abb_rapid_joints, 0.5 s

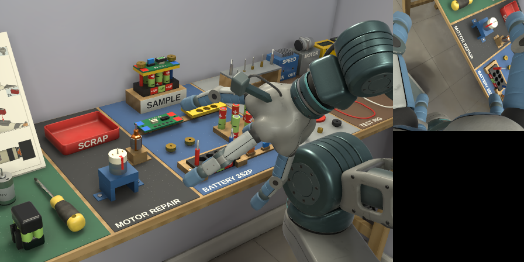R joints 30 -24 -81 138 -70 72 143, 302 53 229, 64 23 -73, 29 -96 -5, 160, tips 0 -92 158, 92 0 158, 0 92 158, -92 0 158. Torso joints 477. Base. Camera -144 541 639, 63 -60 -49, -67 -74 5
MoveAbsJ [30.3,-24.3,-81.5,138.4,-69.5,71.7,143.0], vmax, fine, tool0;
g_MoveTo 160.4;
Set_thumb [0.0,-91.5,157.8];
Set_index [91.7,0.0,157.8];
Set_middle [0.0,91.7,157.8];
Set_ring [-91.8,0.0,157.8];
Set_torso [477.4];
Set_base [0.0,0.0,0.0];

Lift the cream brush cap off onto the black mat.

MoveAbsJ [25.2,-5.0,-69.5,141.0,-63.0,62.3,116.2], vmax, fine, tool0;
g_MoveTo 121.4;
Set_thumb [0.0,-68.6,157.7];
Set_index [69.5,0.0,157.9];
Set_middle [0.0,69.5,157.9];
Set_ring [-69.6,0.0,157.9];
